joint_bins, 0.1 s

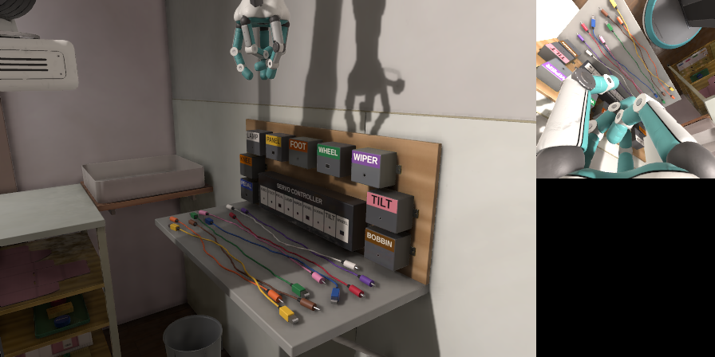R joints 21 15 116 0 49 -110, 493 -162 441, 0 0 -100, 1 100 0, 42, tips 0 -29 146, -20 6 99, 17 24 147, -17 24 147, 9 3 130. Torso joints 970. Base. Camera 85 -833 415, 51 83 -24, 85 -53 -2

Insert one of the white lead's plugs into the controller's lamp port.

127 129 129 127 126 133 68 128 128 128 128 128 128 128 128 128 128 128 128 128 128 128 128 128 128 128
